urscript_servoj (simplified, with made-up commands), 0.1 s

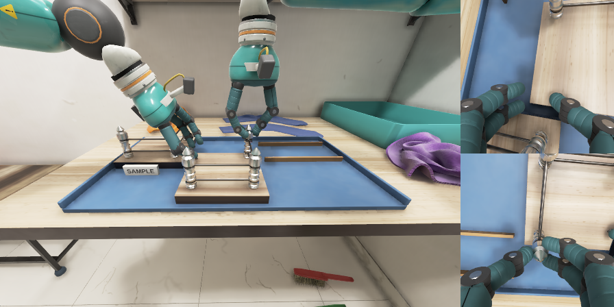R joints 95 40 -62 93 -99 96 155, 507 -47 95, 2 1 -100, -12 99 0, 8, tips 0 -13 145, 12 14 146, -12 13 146. L joints 84 63 -69 111 -106 53 -109, 515 80 51, 25 -43 -87, -97 -7 -25, 28, tips 0 23 146, 12 -22 147, -12 -22 147. Torso joints 421. Base. Head -1 28. Camera 192 -1 202, 89 -1 -46, -1 -100 0
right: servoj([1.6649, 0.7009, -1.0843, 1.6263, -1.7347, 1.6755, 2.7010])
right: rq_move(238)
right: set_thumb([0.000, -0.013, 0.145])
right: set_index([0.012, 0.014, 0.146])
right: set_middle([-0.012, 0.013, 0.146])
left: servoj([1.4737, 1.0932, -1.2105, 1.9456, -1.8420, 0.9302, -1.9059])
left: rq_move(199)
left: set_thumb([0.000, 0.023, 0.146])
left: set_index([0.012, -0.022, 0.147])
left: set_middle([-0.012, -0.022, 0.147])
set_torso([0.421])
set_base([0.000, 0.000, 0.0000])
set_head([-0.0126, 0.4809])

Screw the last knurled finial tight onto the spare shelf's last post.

right: servoj([1.6599, 0.6952, -1.0763, 1.6258, -1.7433, 1.6861, 2.8955])
right: rq_move(255)
right: set_thumb([0.000, -0.002, 0.140])
right: set_index([0.012, 0.006, 0.143])
right: set_middle([-0.012, 0.005, 0.143])
left: servoj([1.4695, 1.0902, -1.2146, 1.9437, -1.8532, 0.9275, -1.9028])
left: rq_move(191)
left: set_thumb([0.000, 0.027, 0.147])
left: set_middle([-0.012, -0.023, 0.147])
set_head([-0.0124, 0.4788])
